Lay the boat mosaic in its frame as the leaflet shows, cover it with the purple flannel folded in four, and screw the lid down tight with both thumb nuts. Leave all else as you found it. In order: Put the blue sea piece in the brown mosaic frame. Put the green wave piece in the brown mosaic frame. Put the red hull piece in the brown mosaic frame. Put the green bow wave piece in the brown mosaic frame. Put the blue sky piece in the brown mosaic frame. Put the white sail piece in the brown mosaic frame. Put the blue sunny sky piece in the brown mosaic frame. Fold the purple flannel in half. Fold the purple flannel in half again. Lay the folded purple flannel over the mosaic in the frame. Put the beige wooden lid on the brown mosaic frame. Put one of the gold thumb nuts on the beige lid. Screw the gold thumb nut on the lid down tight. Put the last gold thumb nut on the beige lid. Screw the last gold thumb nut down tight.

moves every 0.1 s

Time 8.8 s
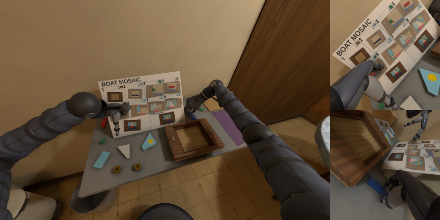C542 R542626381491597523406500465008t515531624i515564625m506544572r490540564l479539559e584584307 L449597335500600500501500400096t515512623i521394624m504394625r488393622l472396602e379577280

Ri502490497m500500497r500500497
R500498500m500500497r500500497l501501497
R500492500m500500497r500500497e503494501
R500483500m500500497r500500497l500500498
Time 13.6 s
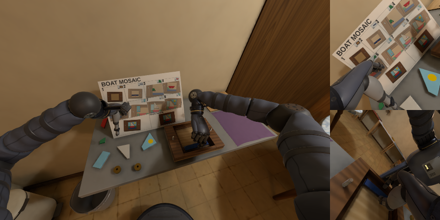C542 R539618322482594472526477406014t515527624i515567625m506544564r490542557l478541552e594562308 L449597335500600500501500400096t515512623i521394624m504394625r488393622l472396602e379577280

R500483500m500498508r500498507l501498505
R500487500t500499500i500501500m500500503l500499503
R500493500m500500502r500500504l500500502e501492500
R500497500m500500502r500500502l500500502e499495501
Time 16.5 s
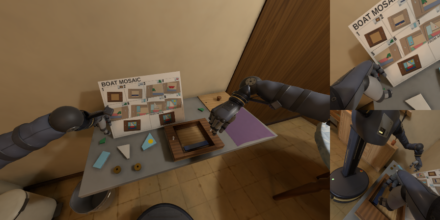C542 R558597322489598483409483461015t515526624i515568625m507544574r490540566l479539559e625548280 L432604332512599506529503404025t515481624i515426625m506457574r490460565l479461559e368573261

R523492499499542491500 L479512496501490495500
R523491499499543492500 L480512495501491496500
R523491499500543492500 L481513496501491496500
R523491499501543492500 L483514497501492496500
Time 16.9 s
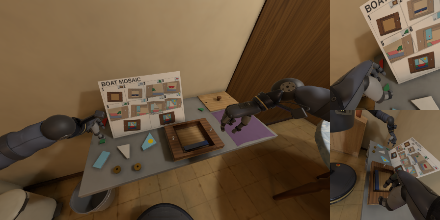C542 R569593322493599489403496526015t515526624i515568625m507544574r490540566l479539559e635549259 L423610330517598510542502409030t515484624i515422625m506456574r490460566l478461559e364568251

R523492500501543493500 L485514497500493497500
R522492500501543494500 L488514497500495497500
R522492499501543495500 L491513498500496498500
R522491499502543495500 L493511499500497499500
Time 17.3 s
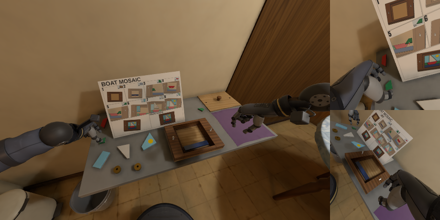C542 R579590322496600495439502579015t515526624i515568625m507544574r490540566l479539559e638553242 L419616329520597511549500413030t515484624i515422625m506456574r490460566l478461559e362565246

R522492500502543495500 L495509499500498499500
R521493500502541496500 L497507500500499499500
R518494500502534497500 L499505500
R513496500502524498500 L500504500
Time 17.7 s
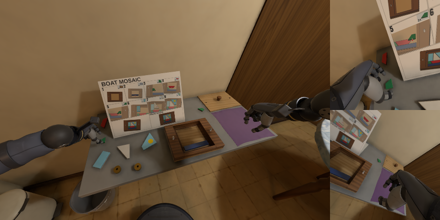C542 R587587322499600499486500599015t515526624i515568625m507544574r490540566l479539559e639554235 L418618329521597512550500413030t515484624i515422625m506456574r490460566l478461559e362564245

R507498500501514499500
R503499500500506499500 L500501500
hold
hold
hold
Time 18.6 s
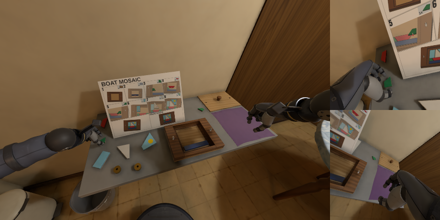C542 R589586322500600500499500600015t515526624i515568625m507544574r490540566l479539559e639554236 L418622329521597512551500414024t515480624i515426625m506456574r490460566l478461559e362566245

L500510500t500497500i500504500
Lt500497500i500504500
Lt500497500i500504500
Lt500497500i500504500
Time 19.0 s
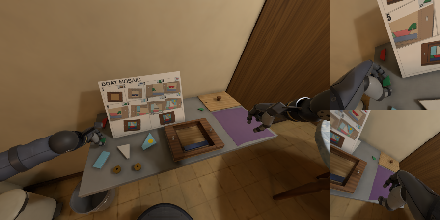C542 R589586322500600500499500600015t515526624i515568625m507544574r490540566l479539559e639554236 L418625329521597512551500414017t515476624i515431625m506456574r490460566l478461559e363567245

Lt500496500i500504500
Li500504500
Lt500496500i500504500
Lt500501500i500502500
Lt500497499i500503499m500500499
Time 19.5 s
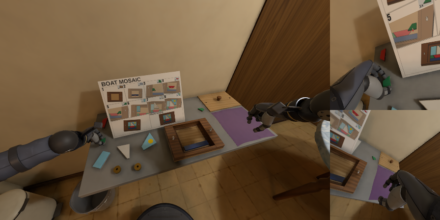C542 R589586322500600500499500600015t515526624i515568625m507544574r490540566l479539559e639554236 L418625329521597512551500414012t515473624i515434626m506456574r490460566l478461559e363567245

Lt500492498i501507498m500500497r500500497l501499498
hold
Lt501492498i501507498m500500497r500500497l501499497
L500499500t501492498i501508498m500500497r500500497l501500497
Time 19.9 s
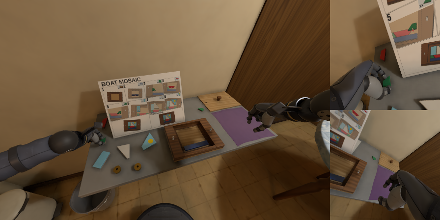C542 R589586322500600500499500600015t515526624i515568625m507544574r490540566l479539559e639554236 L418625329521597512551500414011t515472624i515435625m506456571r490460563l479460557e363567245

L500493500m500500497
L500484500t501492498m500500497r500500497l500500498
L501472499m500500497r500500497l500500498
L505464499t501491498i501509498m500500497l500500498
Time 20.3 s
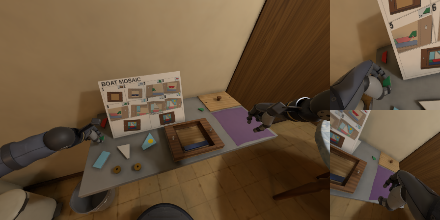C542 R589586322500600500499500600015t515526624i515568625m507544574r490540566l479539559e639554235 L418618329521597512551500414011t515471624i515435625m507456568r490460560l479460554e362565245

L516467499499501502500m500500497r500499497l500499498
L530475499497503503500t501490498i502510498m500500497l500499498e510522532
L545486500496504503500i502510497
L556494499495505504500t501489498i502511497m500499498r500499499l500499499
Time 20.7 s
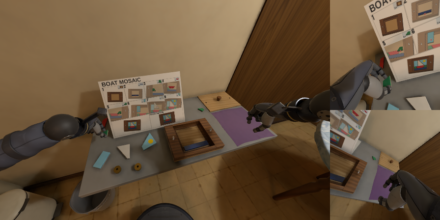C542 R589586322501600500499500600015t515526624i515568625m507544574r490540566l479539559e639554236 L430607328518598508548499412010t515471624i516436625m507456564r490459557l478459552e367573258

L560498498494506505500t501489497i501511497
L561498499494506505500e548522567
L562498498494506504500r499499499e547498564
L561497498495508504500e544479558
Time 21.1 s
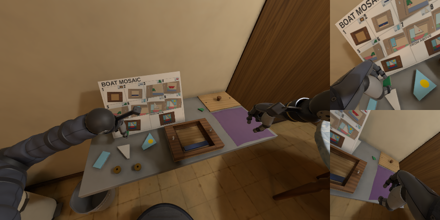C542 R589586322501600500499500600015t515526624i515568625m507544574r490540566l479539559e639554235 L457606327512599498540494409011t515471624i515436625m507455563r490458556l478459551e387583287

L559498498496515503500e538467547
L558499498496523502500e531461537
L556499498496532501500e525470526
L555499498496539499500e524485517
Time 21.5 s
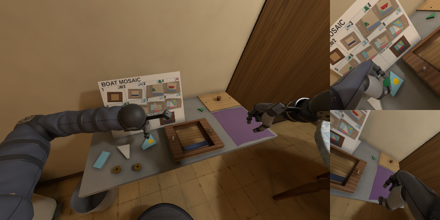C542 R589587322501600500499500600015t515526624i515568625m507544574r490540566l479539559e638554235 L482606326504599490508490401011t515471624i515436625m507455563r490458556l478459551e402568304

L555500498495542497500e523502512
L555500498495543496500e524511510
L555500498494543495500e527510510
L554501499494541494500e531507510
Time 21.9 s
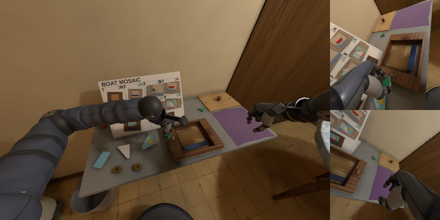C542 R589587322501600500499500600015t515526624i515568625m507544574r490540566l479539559e639554235 L506606325497598480447482417011t515471624i515436625m507455563r490458556l478459551e415570310

L548505499494536493500
L540510499495530493500
L525518500497519495500
L512525500498509497500
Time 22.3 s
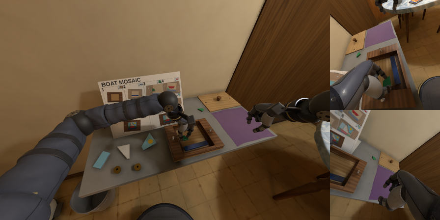C542 R589587322500600500499500600015t515526624i515568625m507544574r490540566l479539559e638554235 L523610324494597475417481448011t515471624i515436625m507455563r490458556l478459551e427574313

L504522500
L500515500500501498500
L499508501
hold
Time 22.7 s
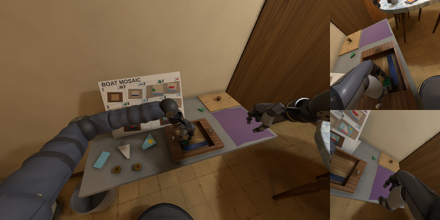C542 R589587322500600500499500600015t515526624i515568625m507544574r490540566l479539559e639554235 L525618324495596474414483452011t515471624i515436625m507455563r490458556l478459551e427579311

hold
hold
L500502500
L500505501
L500507501
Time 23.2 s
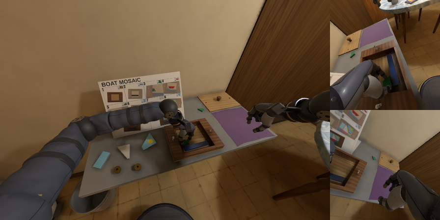C542 R589587322500600500499500600015t515526624i515568625m507544574r490540566l479539559e639554235 L525619324495597474414483452011t515471624i515436625m507455563r490458556l478459551e427579311

L500506500
L500504500
hold
hold
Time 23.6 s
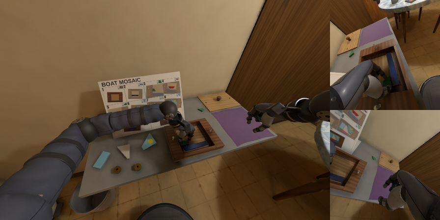C542 R589587322500600500499500600015t515526624i515568625m507544574r490540566l479539559e639554235 L525621324495597474414483452011t515471624i515436625m507455563r490458556l478459551e427580311

hold
Lt501495499i501506499
Lt500501500i500501500
Lt500502500i500499500
Lt500502500i500497500
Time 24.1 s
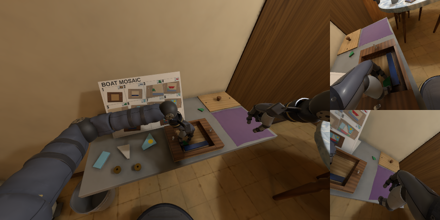C542 R589587322500600500499500600015t515526624i515568625m507544574r490540566l479539559e639554235 L525621324495597474414483452013t515473624i515435626m507455563r490458556l478459551e427580311

Lt500502500
Li500498500m500500501r500500501
Li500498500m500501505r500502503l500501504
Lm500502507r500502506l500501503
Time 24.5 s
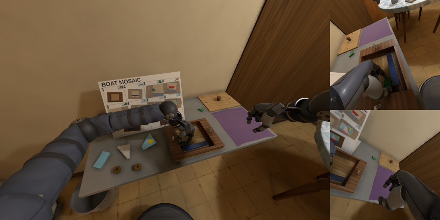C542 R589587322500600500499500600015t515526624i515568625m507544574r490540566l479539559e639554235 L525621324495597474414483452016t515475624i515432626m507455563r490458556l478459551e427580311

L500498499m500500506
L500496499m500500502r500500503l500500502
L500491500m500500502r500500502
L499484500m500500502r500500502
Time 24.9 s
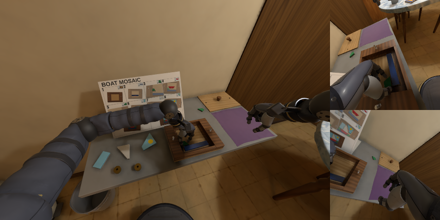C542 R589587322500600500499500600015t515526624i515568625m507544574r490540566l479539559e639554235 L525619324495597474414483452016t515475624i515431626m507456570r490460562l478460555e427579311

L500482500m500501503r500500502l501500502
L500484500m500500502r500500502
L500489500m499500502r500500502
Lm499499502r500500502l500500501
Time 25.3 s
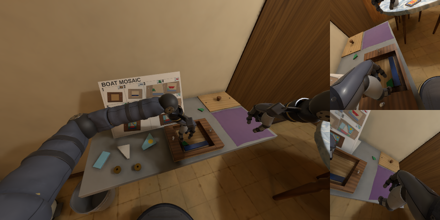C542 R589587322500600500499500600015t515526624i515568625m507544574r490540566l479539559e638554235 L525613324495597475414483452016t515475624i515431626m507457573r490460565l478460557e428576312

hold
Ll500501501
hold
L499497500t500509500i500492500
L499490500t500510500i500491500l501500501
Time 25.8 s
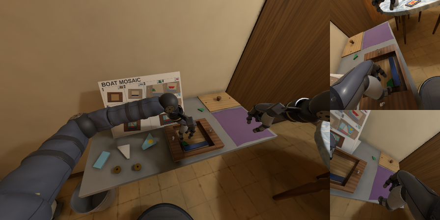C542 R589587322500600500499500600015t515526624i515568625m507544574r490540566l479539559e639554235 L524612324495597474414483452019t515477624i515429626m506456574r490460566l478460559e428576312

L492484499501501500500
L481482498501502500500l501500501
L467485497501503499500e468491494
L453491496501504498500
